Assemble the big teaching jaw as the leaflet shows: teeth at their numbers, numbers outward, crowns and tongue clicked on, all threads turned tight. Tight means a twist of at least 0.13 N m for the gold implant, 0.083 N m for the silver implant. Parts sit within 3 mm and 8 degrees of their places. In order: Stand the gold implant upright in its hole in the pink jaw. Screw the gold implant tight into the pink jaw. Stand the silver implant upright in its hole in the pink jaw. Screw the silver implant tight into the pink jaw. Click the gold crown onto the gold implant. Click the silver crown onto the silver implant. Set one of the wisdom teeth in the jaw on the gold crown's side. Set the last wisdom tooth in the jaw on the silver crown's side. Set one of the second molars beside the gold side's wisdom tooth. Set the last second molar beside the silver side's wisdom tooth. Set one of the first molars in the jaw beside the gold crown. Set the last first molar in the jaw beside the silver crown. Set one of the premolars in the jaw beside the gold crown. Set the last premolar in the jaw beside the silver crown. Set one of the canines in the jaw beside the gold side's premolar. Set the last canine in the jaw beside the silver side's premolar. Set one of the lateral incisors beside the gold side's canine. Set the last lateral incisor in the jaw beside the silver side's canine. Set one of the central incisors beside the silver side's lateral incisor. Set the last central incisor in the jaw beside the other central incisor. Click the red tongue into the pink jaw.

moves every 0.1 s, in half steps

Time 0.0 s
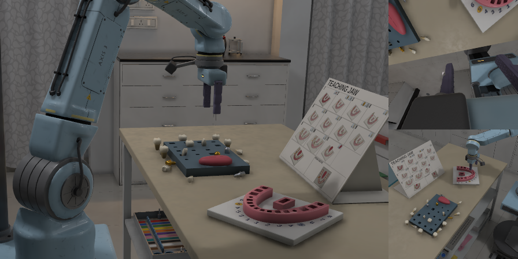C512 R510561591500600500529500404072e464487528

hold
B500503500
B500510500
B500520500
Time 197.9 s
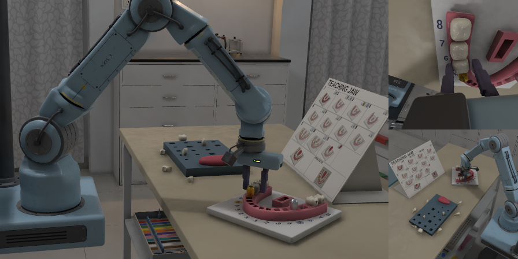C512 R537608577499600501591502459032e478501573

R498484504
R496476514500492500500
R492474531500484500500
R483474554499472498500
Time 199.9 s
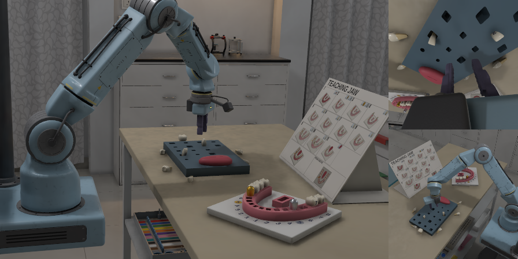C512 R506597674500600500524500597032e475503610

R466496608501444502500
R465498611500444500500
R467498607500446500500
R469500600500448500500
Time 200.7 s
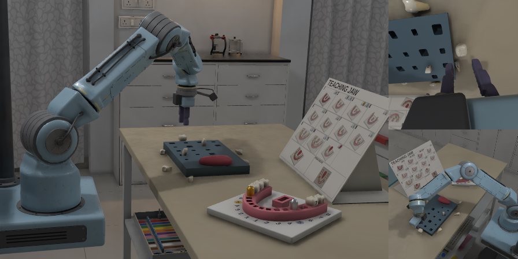C512 R494599711499600499459500591033e477520636

R498512507
R500508500
hold
hold
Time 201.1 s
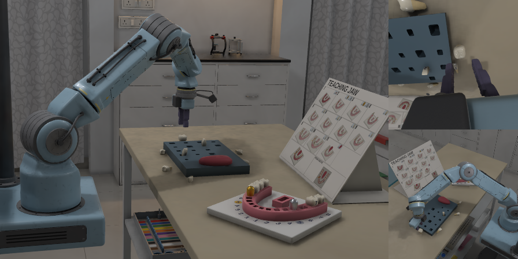C512 R494601711500600500459500591032e477521637

hold
hold
R502504499
R499510498
R499518498
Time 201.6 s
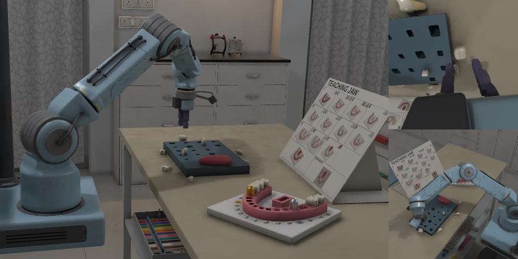C512 R494602711500600500459500591032e477521637

R500526500
R500530500
R500530500498500501500
R500528500
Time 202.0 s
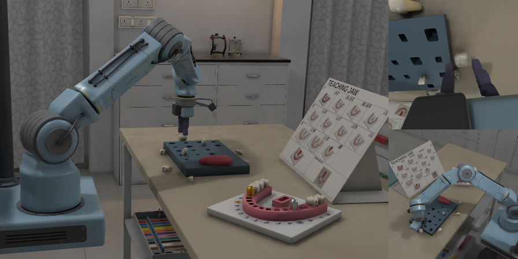C512 R494609711499600499459501591032e479524638

R500526500
R499518498
R498512501
hold
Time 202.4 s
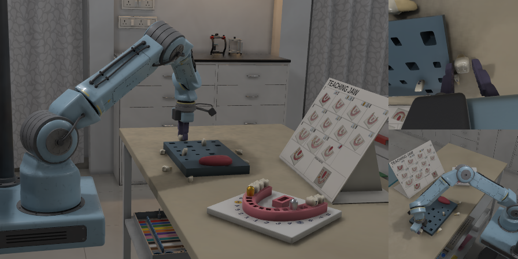C512 R494612711499600499459501591033e480526639

R500502503
R500500503500500500491
R498500501
hold
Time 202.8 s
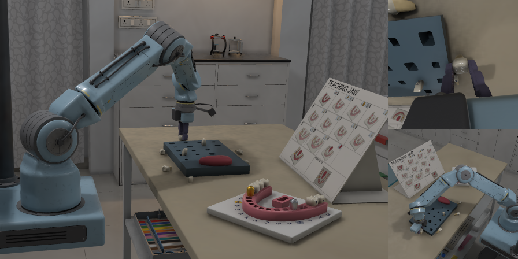C512 R493612711499600499459501591026e480526639

R500500500500500500495
hold
hold
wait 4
R500492500
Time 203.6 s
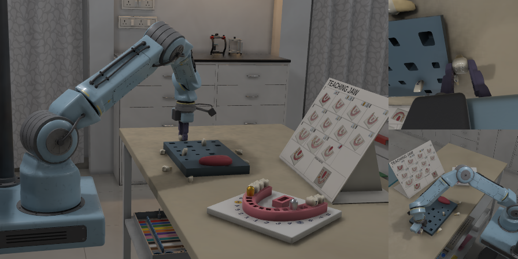C512 R494612711499600499459501591025e480526639

R500482500
R500466500
R500454497
R504442489500506500500
